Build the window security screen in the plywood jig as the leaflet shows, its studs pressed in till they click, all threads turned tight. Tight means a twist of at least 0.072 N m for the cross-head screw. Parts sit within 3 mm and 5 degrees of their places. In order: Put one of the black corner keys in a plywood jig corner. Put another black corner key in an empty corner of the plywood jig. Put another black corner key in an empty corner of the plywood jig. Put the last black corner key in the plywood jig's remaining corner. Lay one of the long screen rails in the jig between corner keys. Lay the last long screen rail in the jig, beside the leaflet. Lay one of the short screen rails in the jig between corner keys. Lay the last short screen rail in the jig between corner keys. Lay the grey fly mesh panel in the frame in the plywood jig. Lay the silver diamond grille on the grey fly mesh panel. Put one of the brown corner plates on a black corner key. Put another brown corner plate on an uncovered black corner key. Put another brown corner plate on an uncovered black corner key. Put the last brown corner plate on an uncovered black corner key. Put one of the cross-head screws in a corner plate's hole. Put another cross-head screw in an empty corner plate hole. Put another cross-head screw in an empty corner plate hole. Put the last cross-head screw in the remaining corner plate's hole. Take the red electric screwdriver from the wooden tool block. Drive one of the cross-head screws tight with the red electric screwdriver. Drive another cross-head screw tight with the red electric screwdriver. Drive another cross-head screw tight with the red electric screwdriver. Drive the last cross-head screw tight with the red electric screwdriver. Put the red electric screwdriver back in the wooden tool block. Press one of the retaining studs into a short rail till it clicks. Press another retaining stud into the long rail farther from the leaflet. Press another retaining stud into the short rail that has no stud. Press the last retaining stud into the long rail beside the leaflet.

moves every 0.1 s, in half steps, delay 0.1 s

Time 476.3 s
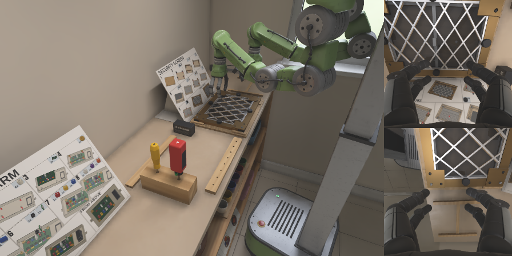C534 R581636567500600500410500544070t518457645i518543645m482543645r482457645e645593528 L532636531500600500456500410070t519543645i518457645m482457645r482543646e576595471

Le503490497
L503500499
hold
hold
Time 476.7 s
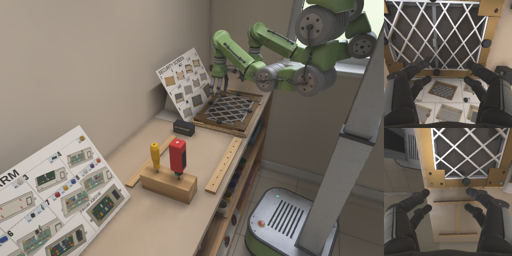C534 R581636567500600500410500544070t518457645i518543645m482543645r482457645e645593528 L533636531500600500456500410070t519543645i518457645m482457645r482543646e577594471

hold
hold
hold
hold
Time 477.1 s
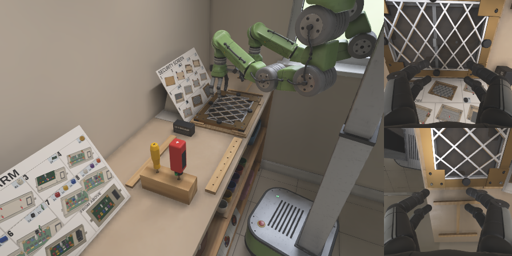C534 R581636567500600500410500544070t518457645i518543645m482543645r482457645e645593528 L533636531500600500456500410070t519543645i518457645m482457645r482543646e577594471

hold
hold
hold
hold
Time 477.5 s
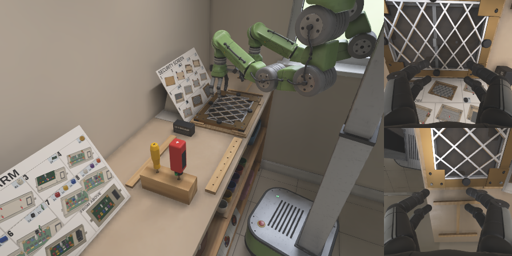C534 R581636567500600500410500544070t518457645i518543645m482543645r482457645e645593528 L533636531500600500456500410070t519543645i518457645m482457645r482543646e577594471

done
